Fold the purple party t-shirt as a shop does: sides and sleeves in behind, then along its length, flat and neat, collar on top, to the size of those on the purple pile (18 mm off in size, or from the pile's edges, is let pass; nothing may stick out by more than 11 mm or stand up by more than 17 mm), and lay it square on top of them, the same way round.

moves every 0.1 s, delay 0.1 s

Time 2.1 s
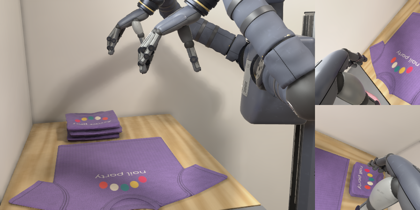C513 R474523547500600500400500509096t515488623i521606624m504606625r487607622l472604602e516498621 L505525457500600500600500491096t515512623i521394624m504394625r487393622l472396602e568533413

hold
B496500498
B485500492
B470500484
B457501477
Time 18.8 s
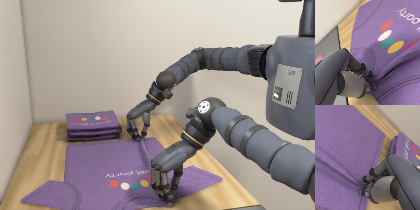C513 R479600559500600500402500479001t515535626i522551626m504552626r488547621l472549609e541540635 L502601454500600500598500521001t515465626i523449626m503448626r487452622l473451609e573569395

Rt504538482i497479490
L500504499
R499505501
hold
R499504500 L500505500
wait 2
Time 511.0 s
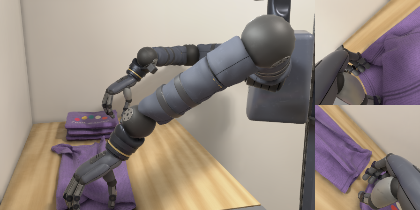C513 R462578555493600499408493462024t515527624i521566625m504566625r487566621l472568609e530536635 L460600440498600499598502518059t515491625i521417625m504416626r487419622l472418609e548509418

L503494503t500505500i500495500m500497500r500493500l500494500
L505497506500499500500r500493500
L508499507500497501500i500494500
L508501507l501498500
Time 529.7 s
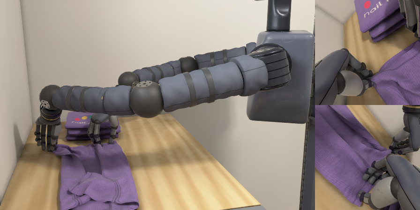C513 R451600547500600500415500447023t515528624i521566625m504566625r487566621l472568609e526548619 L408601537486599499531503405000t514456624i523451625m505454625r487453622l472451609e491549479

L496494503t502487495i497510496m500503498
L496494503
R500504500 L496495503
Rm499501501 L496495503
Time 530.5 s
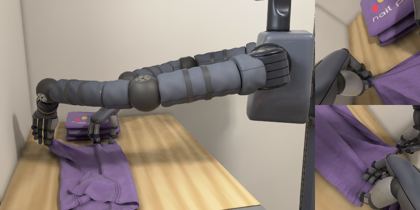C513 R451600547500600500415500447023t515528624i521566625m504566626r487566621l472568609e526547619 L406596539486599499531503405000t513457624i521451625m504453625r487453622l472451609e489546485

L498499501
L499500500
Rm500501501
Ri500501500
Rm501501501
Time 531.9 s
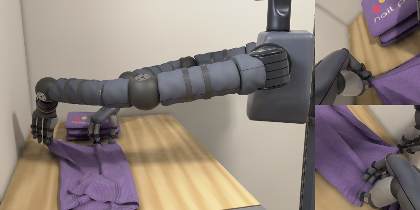C513 R451600547500600500415500447023t515528625i521566625m504566626r487566621l472568609e526547619 L405595539486599499531503405000t513457624i521451625m504453625r487453622l472451609e489545486

Ri500501500m500501500 L502497500
Rt500500499 L504495500500500502500
L505493500499500503500
L507491499499500503500
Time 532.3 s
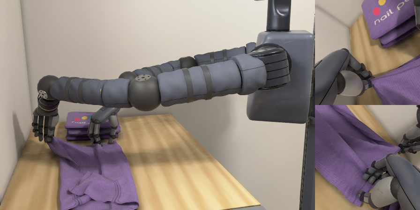C513 R451600547500600500415500447023t515528625i521566625m504566625r487566621l472568609e526547619 L406594540484599499531504405000t513457624i521451625m504453625r487453622l472451609e489545483

L509489500499500503500
L511490501499500503500
L512491501500500504500
L512492501500500504500
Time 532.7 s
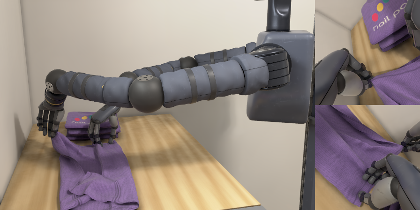C513 R451600547500600500415500447023t515528624i521566625m504566625r487566621l472568609e526547619 L410589540479598497531504405000t513457624i521451625m504453625r487453622l472451609e491544475

L512494502499500503500
L512496503499500503500
Rt501501500i499501500 L511498503499500503500e503494488
L508499502e502494492
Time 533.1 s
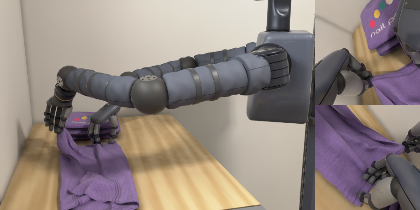C513 R451600547500600500415500447023t515528624i521566625m504566625r487566621l472568609e526547619 L416587541473596496531505405000t513456624i521451625m504453625r487453622l472451609e493543468

Rm500501501 L505499501500500501500e502497494
Rt501501501 L503500501e501500497
Ri500500501 Le501502499
hold
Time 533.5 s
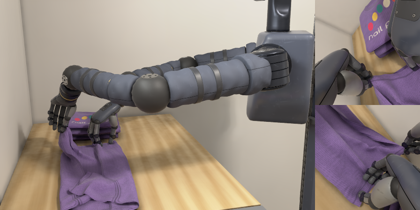C513 R451600547500600500415500447023t515528625i520566625m504566625r487566621l472568609e526548619 L418586541472596496531505405000t513456624i521451625m504453625r487453622l472451609e493542465

hold
R500505500i501500500
hold
R500504500
Rt500500499
R500502500 L500500500500500501500
R500499500 L502500501
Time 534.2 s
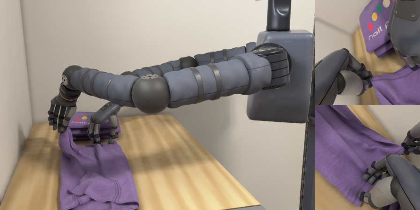C513 R451600547500600500415500447023t515528625i521565626m504566625r487566621l472568609e526547619 L418586541472596496531505405000t513456624i521451625m504453625r487453622l472451609e494542465

R500495500 L503500501499500501500
R501491501i500501499 L505499501499500501500
R502487501500498501500 L507499501499500502500
R502485502500497501500i499500500m500499499 L508499501500500502500
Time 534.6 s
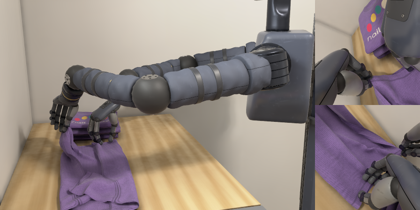C513 R451597548500600500416500446023t515528624i521566625m504567626r487566621l472568609e526546620 L419586542470595495531505405000t513456624i521450625m504453625r487453622l472451609e494542464

R503484504499494501500 L508500502500500502500
R505485506499491502500i500499500 L507501502499500502500
R506487507500490503500 L508501502499500503500
R507488508500489503500 L508501502
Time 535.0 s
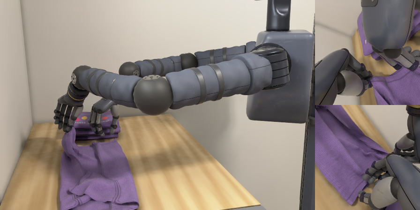C513 R453591549497600499422497438023t515528624i521565625m504566625r487566621l472568609e526544623 L422586542467594494531505405000t513456624i521450625m504453625r487453622l472451609e495542462

R507488509500488502500 L509502501500500502500
R507489509500488502500 L509502502499500503500
R506490509500487502500 L510502502499500503500
R506490510500486503500 L510502503500500502500
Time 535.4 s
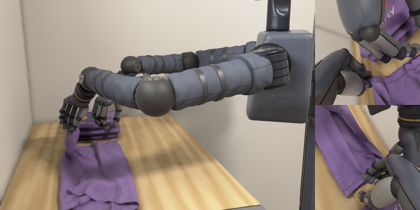C513 R455586553494600499434495425022t515528624i521565625m504565625r487566621l472568609e528544629 L426587543463593493530505405000t513456624i521450625m504453625r487453622l472451609e496542459

R506492510500487503500 L509504503500500502500
R505494508501487502500 L508504502499500503500
R504495507501486502500 L506505501499500503500
R503496507501486502500 L504507501499500503500
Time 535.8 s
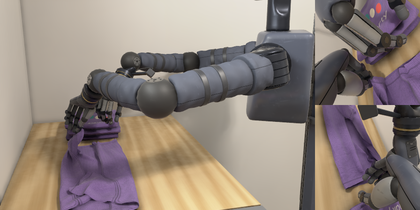C513 R457583556490600498448493415022t515528624i521565625m504565625r487566621l472568609e530544633 L429588544460591493530506405000t513456624i521450625m504453625r487453622l472451609e497543457

R503497506501487502500e500500501 L503509502499500503500
R503497504501487502500e499498500 L502509502499500503500e500502501
R502498503502486502500 L501510502e500501500
R501499501502486501500 L500509501500500502500
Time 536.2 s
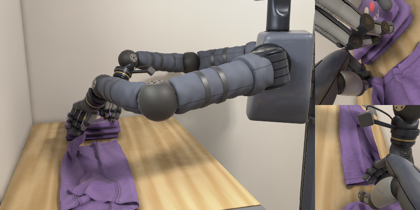C513 R459581559487599497470493405022t515528624i521565625m504565625r487566621l472568609e530544634 L430592545456589492530506405000t513456624i521450625m504453625r487453622l472451609e498544457

R500500500501488501500 L498509500500500502500
R500500500501490500500 L497508499
R500500500501492500500 L497506500
R500500500501494500500 L498504500500500501500
